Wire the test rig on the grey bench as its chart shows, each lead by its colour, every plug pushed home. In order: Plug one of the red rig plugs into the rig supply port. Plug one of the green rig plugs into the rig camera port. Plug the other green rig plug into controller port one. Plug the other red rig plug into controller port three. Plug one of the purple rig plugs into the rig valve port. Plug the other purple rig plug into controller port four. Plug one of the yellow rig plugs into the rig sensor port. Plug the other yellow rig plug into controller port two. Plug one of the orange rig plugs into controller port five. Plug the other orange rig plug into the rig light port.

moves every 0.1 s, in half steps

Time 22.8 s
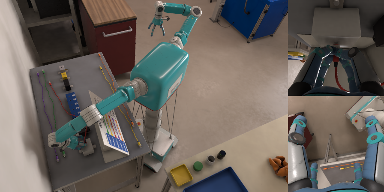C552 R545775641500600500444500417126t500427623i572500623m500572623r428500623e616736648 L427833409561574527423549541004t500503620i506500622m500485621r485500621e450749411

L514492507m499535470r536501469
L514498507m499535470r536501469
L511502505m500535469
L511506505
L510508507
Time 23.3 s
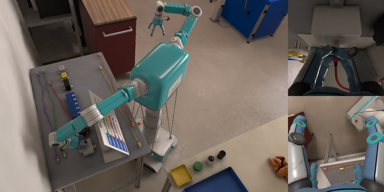C552 R545775641500600500444500417126t500427623i572500623m500572623r428500623e616736648 L428832409560575527422548541004t500503620i506500622m500485621r485500622e451748410

L510510507
L511512505
hold
hold
hold
L505500503
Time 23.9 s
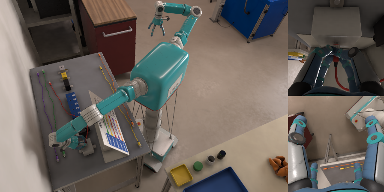C552 R545775641500600500444500417126t500427623i572500623m500572623r428500623e616736648 L428833409561575527422548540004t500503619i506500622m500485621r485500622e450749411

L502492501
hold
hold
hold
L504500502
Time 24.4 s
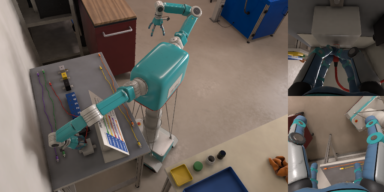C552 R545775641500600500444500417126t500427623i572500623m500572623r428500623e616736648 L428832409561574527423548541004t500503620i506500622m500485621r485500622e450749411

L504504502
L504506502e492502507
L504508502e492502507
L504510502e496504505
Le496504505
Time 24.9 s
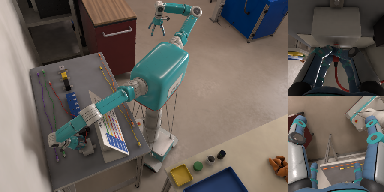C552 R545775641500600500444500417126t500427623i572500623m500572623r428500623e616736648 L428833409561574527423549541004t500502619i506500622m500485621r485500621e449749412

hold
hold
hold
L502498501
L502492501
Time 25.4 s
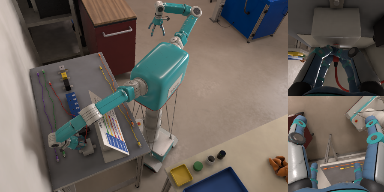C552 R545775641500600500444500417126t500427623i572500623m500572623r428500623e616736648 L427833409561574527423549541004t500503620i506500622m500485621r485500621e449749412

L505492504
L507494508
L507496508
L505500507
L505504507
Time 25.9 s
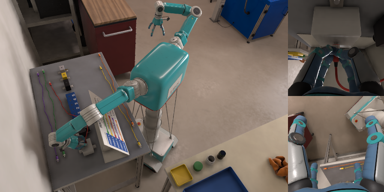C552 R545775641500600500444500417126t500427623i572500623m500572623r428500623e616736648 L428833409561575527423549541004t500502619i506500622m500485621r485500622e450748411

L505506507
L505510507
L505510507
R502498501
hold
